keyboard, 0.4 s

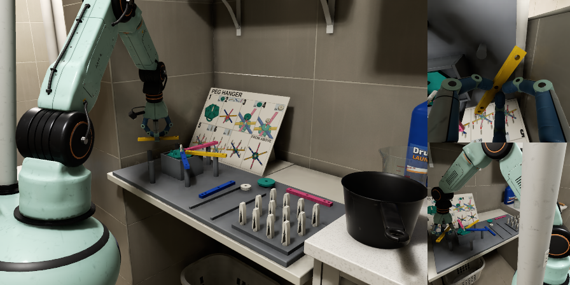R -217 357 1297, -2 98 18, -11 -18 98, 16, tips 0 -19 133, 11 9 131, -11 9 131. Base. Camera 479, -1 28 96, 100 2 0

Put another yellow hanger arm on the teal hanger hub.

> d7 f2 s43 k1 e21 x14
